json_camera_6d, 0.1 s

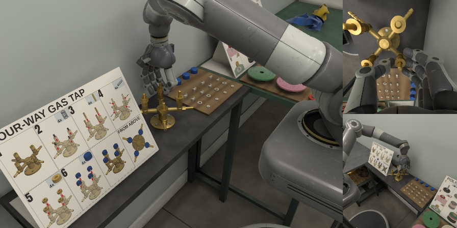R -39 -96 1134, 0 79 61, -72 -42 55, 24, tips 0 -24 175, 30 17 176, 0 23 179, -30 17 176. Base. Camera 727, 0 -79 -61
{"arm": {"position": [-0.039, -0.096, 1.134], "rotation": [-0.693, 0.440, -0.571, -0.721, -0.421, 0.550], "gripper": 0.024, "thumb": [0.000, -0.024, 0.175], "index": [0.030, 0.017, 0.176], "middle": [0.000, 0.023, 0.179], "ring": [-0.030, 0.017, 0.176]}, "base": [0.000, 0.000, 0.000]}

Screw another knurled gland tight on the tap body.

{"arm": {"position": [-0.040, -0.097, 1.135], "rotation": [-0.714, 0.428, -0.555, -0.700, -0.435, 0.566], "gripper": 0.009, "thumb": [0.000, -0.023, 0.175], "index": [0.030, 0.017, 0.176], "middle": [0.000, 0.021, 0.179], "ring": [-0.030, 0.018, 0.176]}, "base": [0.000, 0.000, 0.000]}
